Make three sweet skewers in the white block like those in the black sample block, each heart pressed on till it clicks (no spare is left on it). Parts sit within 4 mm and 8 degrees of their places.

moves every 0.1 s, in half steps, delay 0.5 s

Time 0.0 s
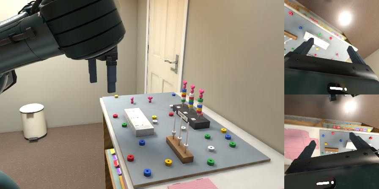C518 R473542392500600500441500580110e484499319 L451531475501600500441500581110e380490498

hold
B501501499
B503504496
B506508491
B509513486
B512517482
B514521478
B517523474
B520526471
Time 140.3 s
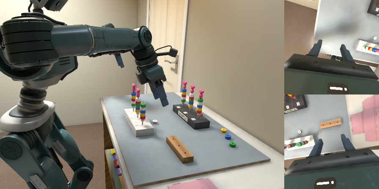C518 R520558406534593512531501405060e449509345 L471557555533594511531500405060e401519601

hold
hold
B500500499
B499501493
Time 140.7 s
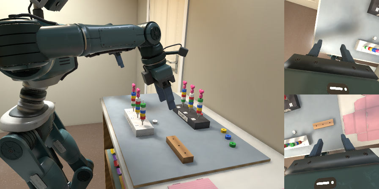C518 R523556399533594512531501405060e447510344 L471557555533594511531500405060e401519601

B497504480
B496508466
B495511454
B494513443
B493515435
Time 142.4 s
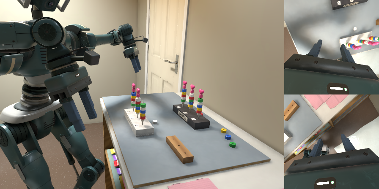C518 R466556360534594493480500402060e372510350 L499557522534594493480500402060e462519596

hold
hold
L510490503
L526484505
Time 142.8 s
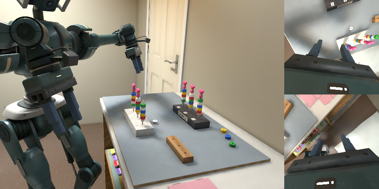C518 R461556358533594492477500403060e369510351 L500557519533594492477500403060e465519595

L553502509500506500500
L579526514500514500489
L593544516498520499500
L594554517500522497500
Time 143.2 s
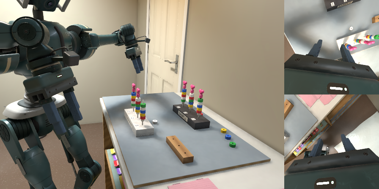C518 R462556358533594492477500403060e369510351 L501556519533594492477500403060e465519595

L593556516500524497500
L594556517500528497500
L593556516500528497500
L593556516497528498500
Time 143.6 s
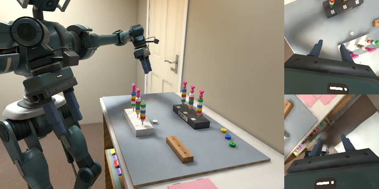C518 R462556358533594492477500403060e369510351 L517560522532594488468500405049e465520594

L593556516497530498500
L593556516500528497500e545506459
L594554515500528497500e550506450
L594554515498526496500
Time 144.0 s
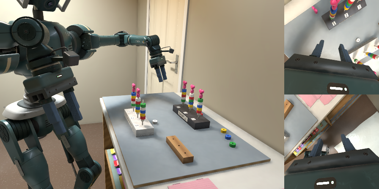C518 R462556358533594492477500403060e369510351 L537572526530594482450500414049e470521591

L588554515500522497500
L581552515500518497500
L560550510500514497500
L536544505498510499500
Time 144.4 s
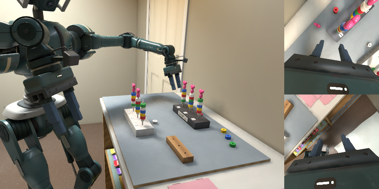C518 R462556358533594492477500403060e369510351 L557584529526593475432499426049e480522582

L518526503
L506510502
hold
hold
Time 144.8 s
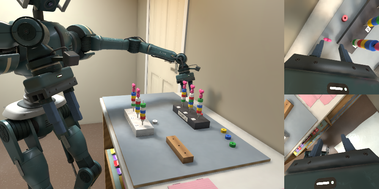C518 R462556358533594492477500403060e369510351 L574596532523593471422500437049e490529566

L502506494501502498500
L503516490500504500500
L500528493
L501534498
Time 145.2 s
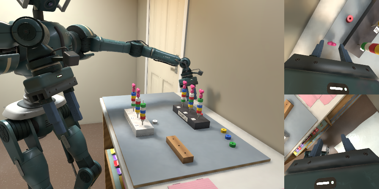C518 R462556358533594492477500403060e369510351 L576599533523593470421499439049e492532562

L500522500
L500506500
hold
L500500500501500498474
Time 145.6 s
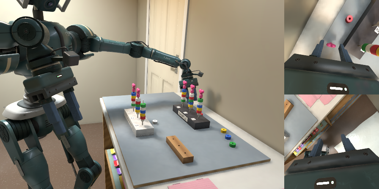C518 R462556358533594492477500403060e369510351 L577603531522593469420499440049e493533560

hold
hold
hold
hold
hold
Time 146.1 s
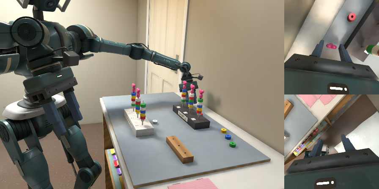C518 R462556358533594492477500403060e369510351 L577606531522593469420500440049e493535559

hold
L500500500500500500490
hold
hold
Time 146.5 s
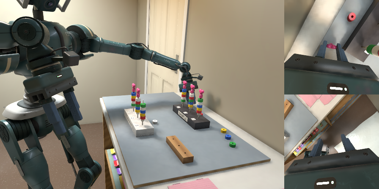C518 R462556358533594492477500403060e369510351 L577606531523593470420500440030e493535559

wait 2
L500482500
L500460500
L498430499500492500500
L496408495499484502500
L493400492499482502500
L487400488502480501500
L480402480502476501500
L476406472500474500500
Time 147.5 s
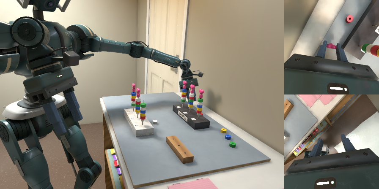C518 R462556358533594492477500403060e369510351 L577599531523593470421500439030e492533561

L466416462500472500500e487458518
L456428452500472500500
L444446444499470502500
L436464435499470502500
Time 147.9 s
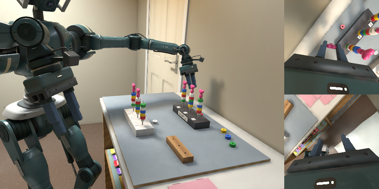C518 R462556358533594492477500403060e369510351 L574574528528593475433500426030e489520570

L432482430500470500500
L431496429500468500500
L431504429499468502500
L428508429499468502500
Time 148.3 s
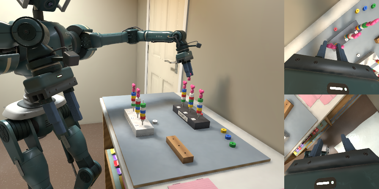C518 R462556358533594492477500403060e369510351 L564558518533593481450500413030e486513573

L428510429500468500500
L429510428502468501500e524482448
L429510428500470503500e524476438
L428508429499470502500
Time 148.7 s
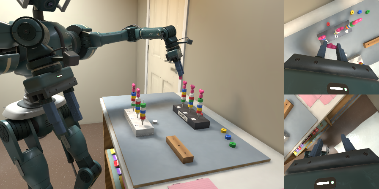C518 R462556358533594492477500403060e369510351 L549556503537592489472500404030e487510571

L430508430500470500500
L428510429500472500500
L426510428500474500500
L428508429500476500500
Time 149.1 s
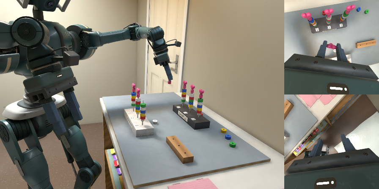C518 R462556358533594492477500403060e369510351 L533559486538593498495500400030e492507559

L430508430500478500500
L431510432500480500500e498490409
L448510446500486500500
L468510466499494502500
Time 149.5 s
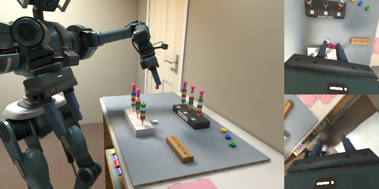C518 R462556358533594492477500403060e369510351 L517561470537592506516500401030e497504542

L486506485497498500500
L495502496
L500500500500500500500
hold
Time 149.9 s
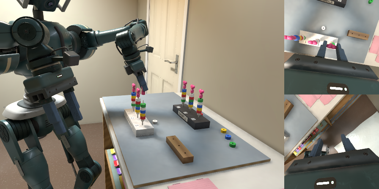C518 R462556358533594492477500403060e369510351 L503563456536592512530501405030e497503523

L502502501
L509504504
L521506508
L523510509
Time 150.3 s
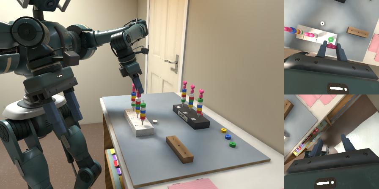C518 R462556358533594492477500403060e369510351 L501563454536593512531500405030e497503520

L515514506
L508512503
L503510500
L500512500
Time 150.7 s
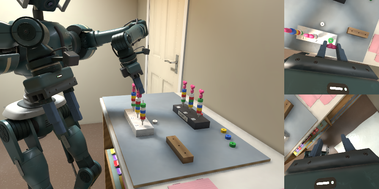C518 R462556358533594492477500403060e369510351 L503564455536593512531500405030e497504522

L500512500
L500512500
L500510500
L500506500
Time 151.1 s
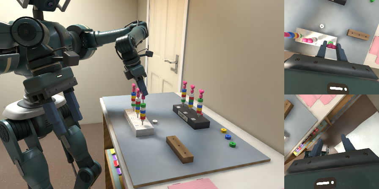C518 R462556358533594492477500403060e369510351 L506567456536593512531500405030e497505523

hold
hold
hold
L500508500
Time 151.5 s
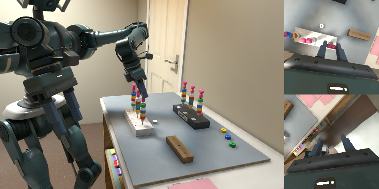C518 R462556358533594492477500403060e369510351 L506569456536593512531500405030e498507522

L500518500
L499524502
L500530503
L500536503
L499538504
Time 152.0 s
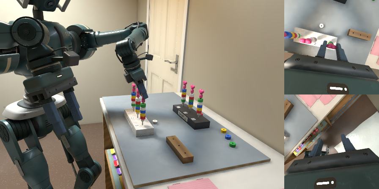C518 R462556358533594492477500403060e369510351 L506570456536592511531500405030e498507522

L501538506
hold
L501536506
hold
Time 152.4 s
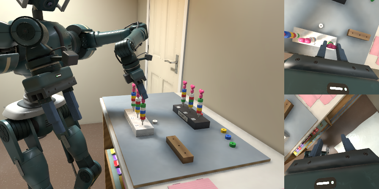C518 R461556358533594492477500403060e369510351 L506570455538592511531498405030e498507522

L500534507
L501522506500500503500
L501510506499500502500
L502504504499500502500
L502500501499500502519
hold
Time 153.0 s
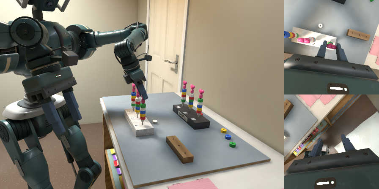C518 R461556358533594492477500403060e369510351 L506570455538592511531498405030e498508522

hold
hold
hold
hold
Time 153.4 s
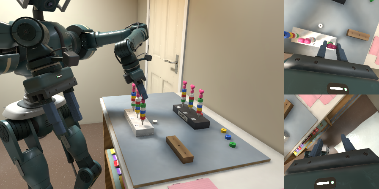C518 R462556358533594492477500403060e369510351 L506570456538592509531497405030e498507523

hold
hold
hold
hold
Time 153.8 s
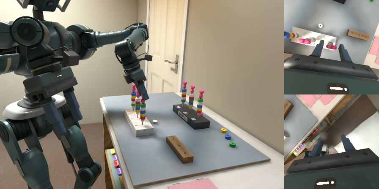C518 R462556358533594492477500403060e369510351 L506570456538592509531497405049e498507523

L500496500
L499480502503500502500
L499460504505500504500
L495446516503500502500
L488442536
L477458565
L471480590e494484582
L468492601500500503500
L466498604
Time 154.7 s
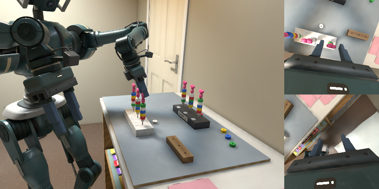C518 R462556358533594492477500403060e369510351 L505564456536593511531499405049e497504525

L466500604
L466502604502498501511
L466500604500498503500
L466500604
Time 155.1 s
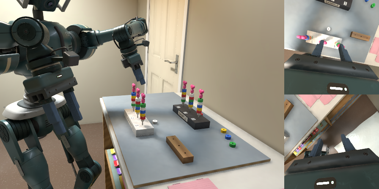C518 R462556358533594492477500403060e369510351 L500556472536593511531499405049e495500542

L474500585
L488500543502500501500
L497502510
hold
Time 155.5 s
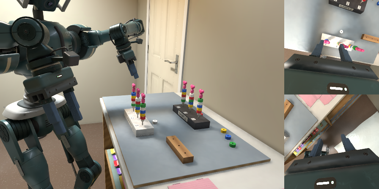C518 R462556358533594492477500403060e369510351 L492556495535593511531499405059e489504565

hold
hold
L503486492
L508476476
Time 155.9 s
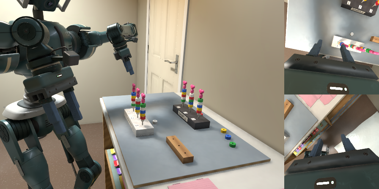C518 R461556359533594492477500403060e369510351 L487556509534593511531500405060e482507577

L516486447e528470446
L525502422500500500489
L531516408
L529526407501500498500
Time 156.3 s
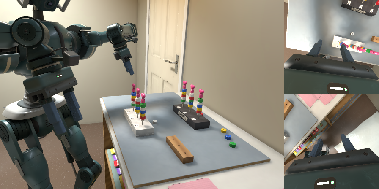C518 R462556358533594492477500403060e369510351 L488556509534593512531500405060e483507576

L528532409500500497500
L527534416
L520536440
L509532467
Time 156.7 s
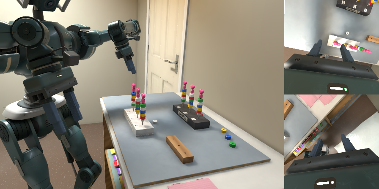C518 R462556358533594492477500403060e369510351 L492554496534593512532500405052e491502560

L505520486
hold
hold
hold
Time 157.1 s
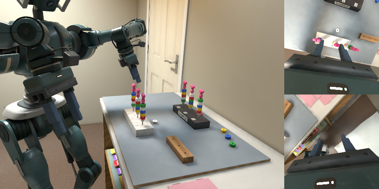C518 R462556358533594492477500403060e369510351 L498561477535593512532500405049e496503542

L500512500
L502524501e501504496
L500528503
L499524502
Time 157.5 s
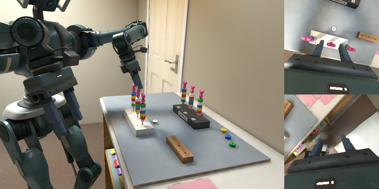C518 R462556358533594492477500403060e369510351 L499564474535593512532500405049e497505540

hold
L500504500
hold
L500500500501500498482
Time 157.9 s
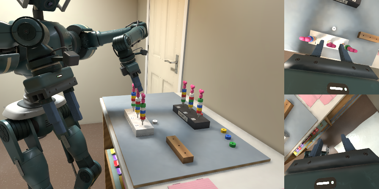C518 R462556358533594492477500403060e369509351 L499568474535593512532500405049e497506540

hold
hold
hold
hold
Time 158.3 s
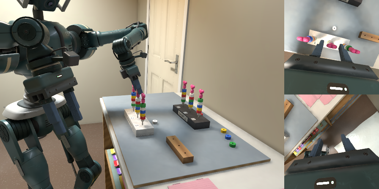C518 R462556358533594492477500403060e369509351 L499570474535593511532500405049e497507540

hold
hold
L499500504
L500500507
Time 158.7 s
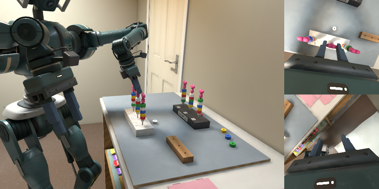C518 R462556358533594492477500403060e369509351 L499570474536593512532500405032e497507539

L501500508
L501500506
hold
hold
L500500497
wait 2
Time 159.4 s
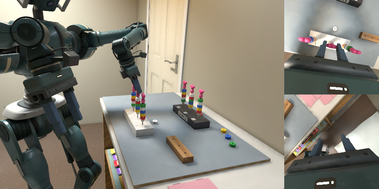C518 R462556358533594492477500403060e369509351 L499570476536593512532500405032e497507541

L500500500500500500517
hold
hold
hold
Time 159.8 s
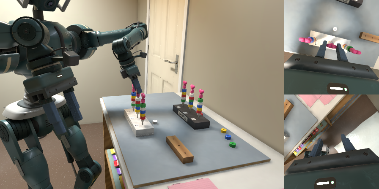C518 R462556358533594492477500403060e369509351 L499570475536593512532500405032e497507541

L500490500
L500470500
L501452508
L504440525
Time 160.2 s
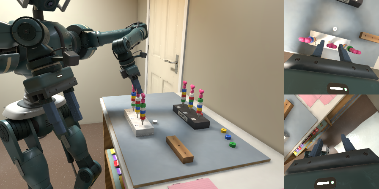C518 R462556358533594492477500403060e369509351 L499570475536593512532500405049e497507540

L505446554499500502500
L507466585
L508484603
L508492608500500503500
